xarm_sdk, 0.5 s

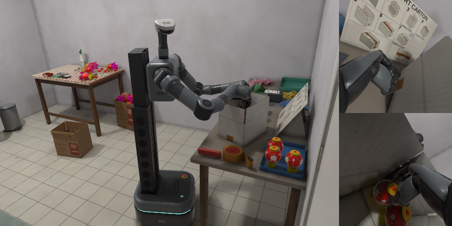R 578 28 129, 18 11 -98, 16 98 14, 26, tips 16 15 124, 26 71 125, 6 45 63, -14 43 56. L 662 103 95, -21 -88 -43, -97 12 23, 0, tips 23 -44 81, 24 -47 124, 6 -44 75, -13 -41 67. Base. Camera 325 -1570 820, -15 90 -40, 99 14 -5
right.set_servo_cartesian([578.1, 28.2, 128.7, 171.7, 8.9, 169.6])
right.set_gripper_position(231)
right.move_thumb(15.8, 15.4, 123.6)
right.move_index(25.7, 70.8, 125.0)
right.move_middle(5.6, 45.1, 63.5)
right.move_ring(-13.6, 43.1, 56.1)
left.set_servo_cartesian([661.7, 102.6, 94.8, 151.7, -60.6, -71.8])
left.set_gripper_position(0)
left.move_thumb(23.5, -43.8, 80.5)
left.move_index(23.5, -47.4, 123.9)
left.move_middle(5.6, -43.7, 75.2)
left.move_ring(-13.1, -40.6, 66.6)
base.move(0.0, 0.0, 0.0)

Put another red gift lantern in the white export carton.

right.set_servo_cartesian([577.7, 12.6, 189.9, 171.7, 9.0, 169.1])
right.set_gripper_position(437)
right.move_thumb(17.0, -0.9, 123.6)
right.move_index(28.0, 91.2, 125.1)
right.move_middle(5.6, 45.1, 69.5)
right.move_ring(-13.5, 40.5, 63.9)
left.set_servo_cartesian([661.5, 102.4, 95.0, 151.7, -60.6, -71.8])
left.move_thumb(23.6, -44.3, 80.1)
left.move_index(23.8, -45.9, 123.9)
left.move_middle(5.6, -43.5, 75.4)
left.move_ring(-13.0, -40.3, 67.2)
